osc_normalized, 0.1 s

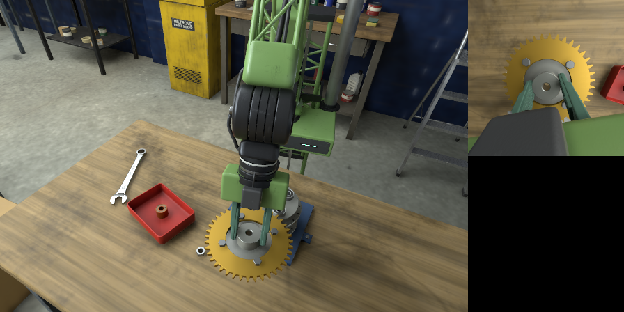R 779 43 140, 30 2 -95, 5 -100 0, 44. Camera 1101 100 617, -74 -20 -64, -28 96 1

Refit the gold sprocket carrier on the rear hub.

[-0.119, 0.019, 0.072, 0.000, -0.001, 0.017, 0.33]
